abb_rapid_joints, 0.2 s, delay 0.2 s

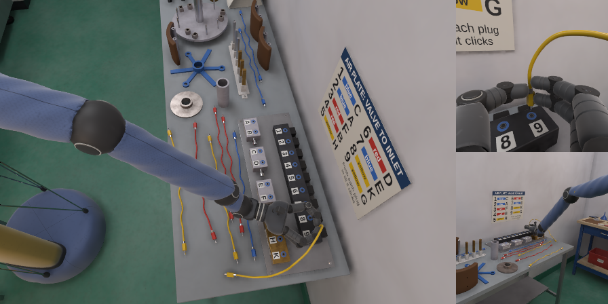R joints -12 76 -75 40 -11 -53 -81, -21 -1369 101, -18 -98 -3, -98 18 -6, 3, tips 0 -16 159, 15 7 161, -15 13 161. Torso joints 900. Base. Camera -267 -1114 1041, 47 6 -88, 11 -99 -1
MoveAbsJ [-11.8,76.1,-74.8,40.4,-11.2,-52.8,-80.5], vmax, fine, tool0;
g_MoveTo 3.5;
Set_thumb [0.0,-15.9,159.2];
Set_index [15.2,6.8,160.7];
Set_middle [-15.2,13.3,160.7];
Set_torso [900.5];
Set_base [0.0,0.0,0.0];

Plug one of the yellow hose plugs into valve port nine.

MoveAbsJ [-11.7,76.0,-75.0,40.3,-11.0,-52.2,-80.8], vmax, fine, tool0;
g_MoveTo 0.0;
Set_thumb [0.0,-12.2,157.4];
Set_index [15.2,3.3,158.8];
Set_middle [-15.2,9.9,159.2];
Set_base [-0.1,0.0,0.0];
